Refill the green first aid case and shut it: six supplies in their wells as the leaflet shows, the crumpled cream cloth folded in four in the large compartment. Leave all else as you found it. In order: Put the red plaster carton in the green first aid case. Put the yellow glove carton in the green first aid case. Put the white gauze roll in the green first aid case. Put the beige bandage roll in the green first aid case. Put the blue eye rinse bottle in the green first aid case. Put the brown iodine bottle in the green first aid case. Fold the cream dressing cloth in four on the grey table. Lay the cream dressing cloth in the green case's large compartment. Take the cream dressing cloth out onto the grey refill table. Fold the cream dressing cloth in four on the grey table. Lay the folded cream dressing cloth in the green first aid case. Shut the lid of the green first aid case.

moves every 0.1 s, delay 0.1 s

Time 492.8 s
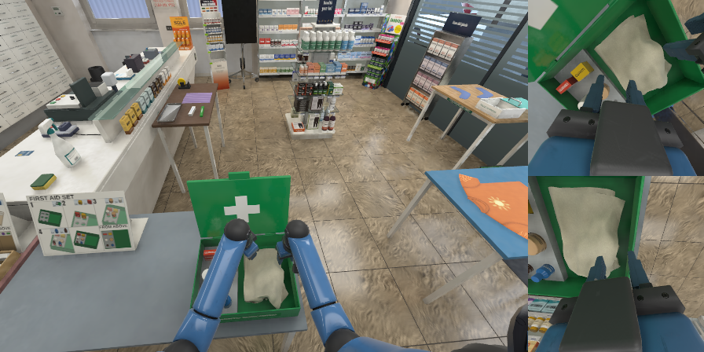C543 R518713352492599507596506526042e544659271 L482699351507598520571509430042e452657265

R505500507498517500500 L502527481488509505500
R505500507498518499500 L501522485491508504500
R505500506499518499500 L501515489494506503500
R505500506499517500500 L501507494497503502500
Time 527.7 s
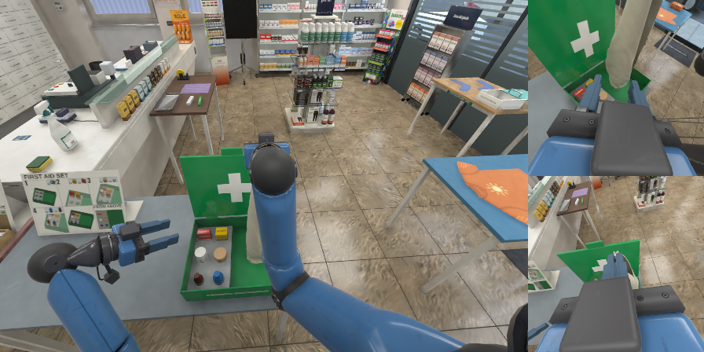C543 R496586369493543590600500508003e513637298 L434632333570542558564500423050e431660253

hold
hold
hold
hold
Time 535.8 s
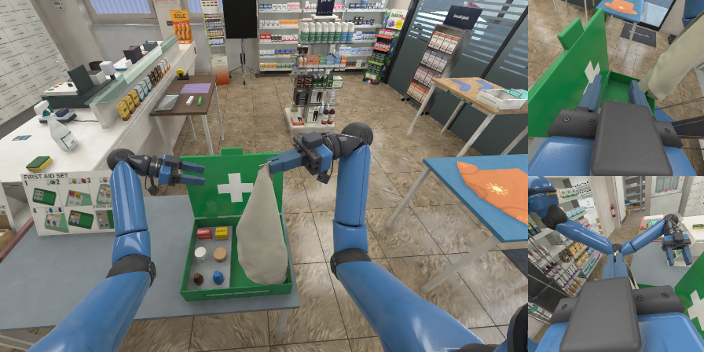C543 R499581342408509462462500593003e552636311 L446626383589542519521500402050e419632302

hold
hold
hold
hold
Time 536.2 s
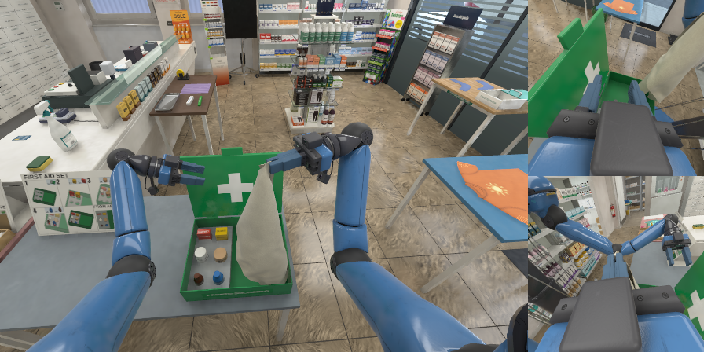C543 R499581342408509462462500593003e552636311 L446626383589542519521500402050e419632302

hold
hold
hold
hold
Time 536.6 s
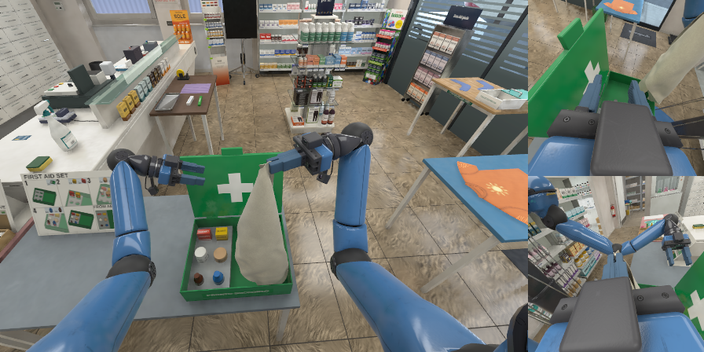C543 R499581342408509462462500593003e552636311 L446626383589542519521500402050e419632302

hold
hold
hold
hold
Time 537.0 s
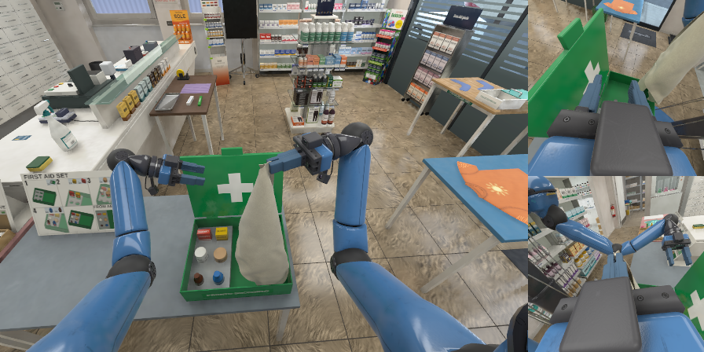C543 R499581342408509462462500593003e552636311 L446626383589542519521500402050e419632302

hold
hold
hold
hold
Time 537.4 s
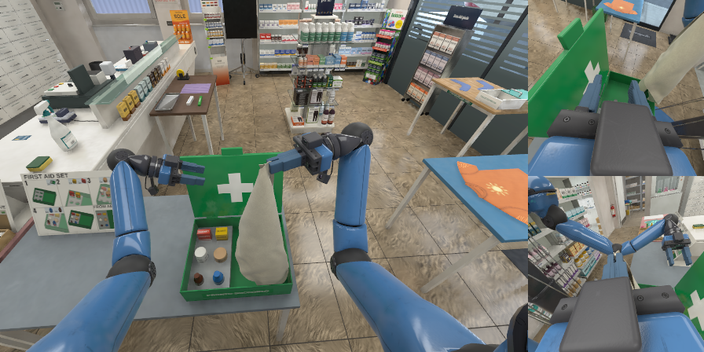C543 R499581342408509462462500593003e552636311 L446626383589542519521500402050e419632302

hold
hold
hold
hold
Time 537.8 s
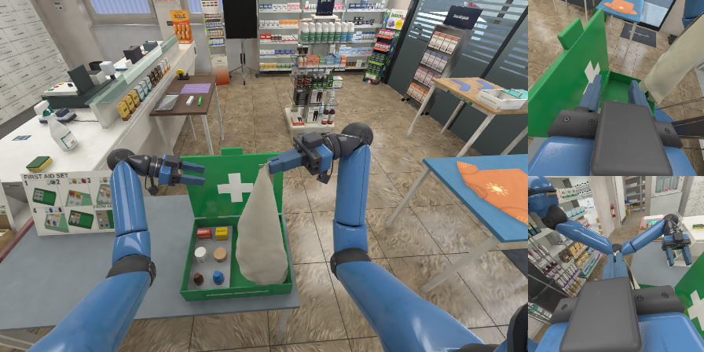C543 R499581342408509462462500593003e552636311 L446626383589542519521500402050e419632302

hold
hold
R500500500504499502500 L500502495
R500499501509499504500 L499505490
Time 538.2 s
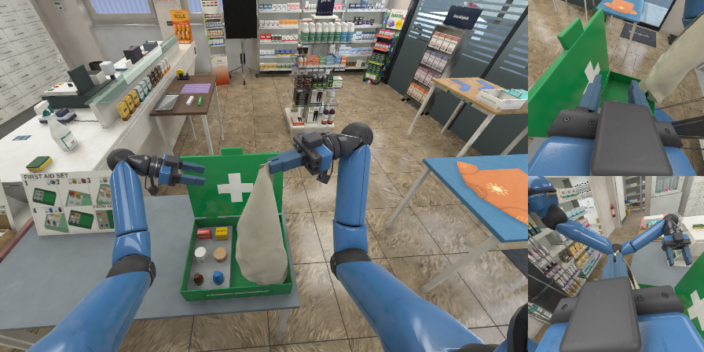C543 R499581342408509462462499593003e552636311 L446626383589542519521500402050e419632302

R500499501512499505500 L498508486500499499500
R499499502514499505500 L498509484501498499500
R499498502515498506500 L499510483501498499500
R500498502516498507500 L499509482500498499500
